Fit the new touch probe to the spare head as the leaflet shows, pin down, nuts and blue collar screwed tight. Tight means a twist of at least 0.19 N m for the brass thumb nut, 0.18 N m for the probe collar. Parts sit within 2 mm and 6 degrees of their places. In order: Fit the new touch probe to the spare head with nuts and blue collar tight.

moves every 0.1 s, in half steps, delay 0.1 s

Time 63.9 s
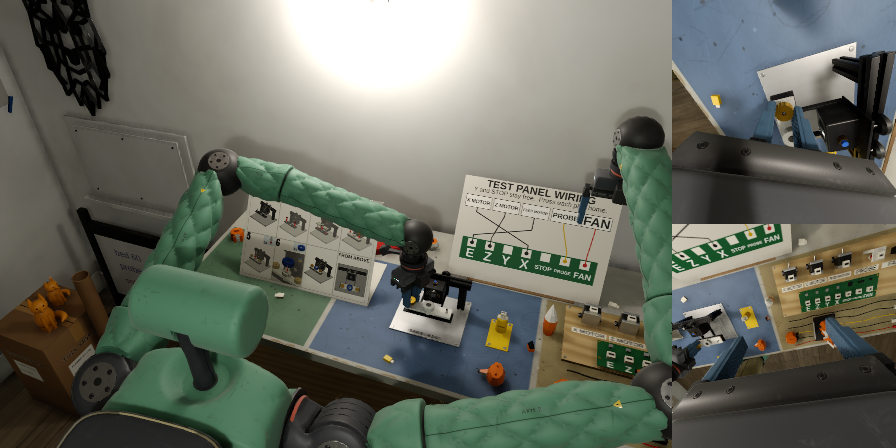C536 R643681482500600500592500460110e618681371 L537748496500600500579500561024e418661528

L497498499500500500490
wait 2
L497498499500546500500
L496498500500592500500e508548521
L496498500500610500500
L497498499500610500500e510556520
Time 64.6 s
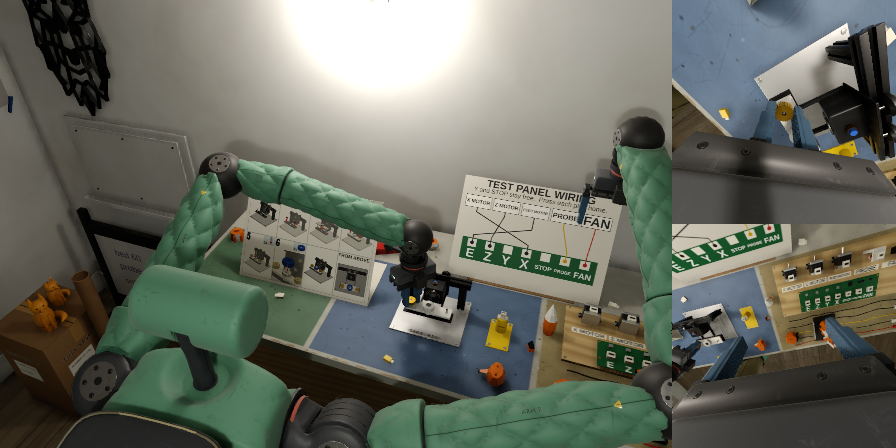C536 R643681482500600500592500460110e618681371 L537748496500600500597500523024e417667531

L497498499500610500500
L497498499500612500500e511554517
L497498499500610500500
L497498499500614500500e511550513
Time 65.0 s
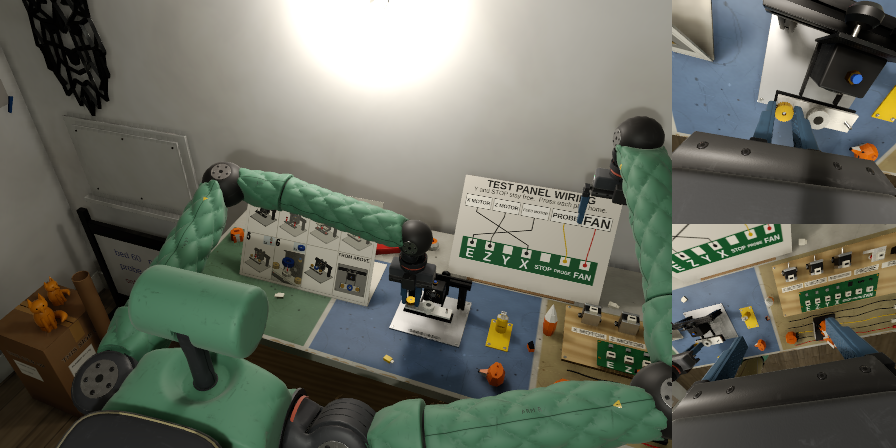C536 R643681482500600500592500460110e618681371 L536748496500600500584500445024e417676535

L499498498500614500500
L499498498500612500500e514542508
L499498498500610500500
L499498498500610500500
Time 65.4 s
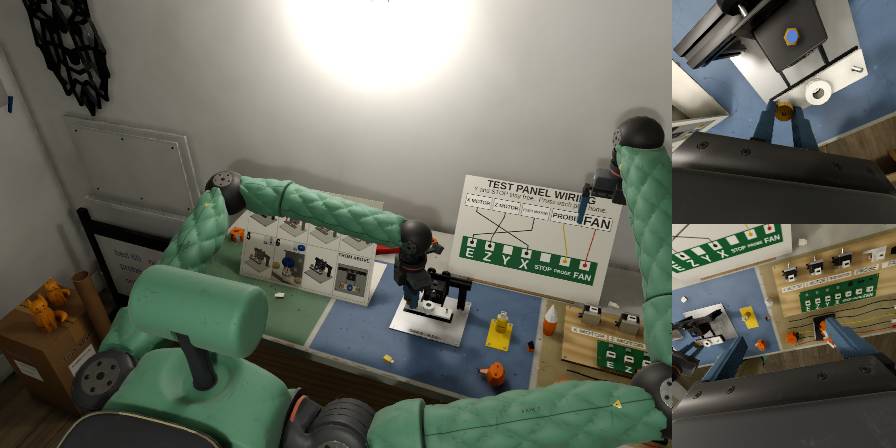C536 R643681482500600500592500460110e618681371 L536748496500600500516500401024e417684537

L499498498500612500500e513540506
L499498498500612500500
L499498496500610500500
L499498496500612500500e514536503
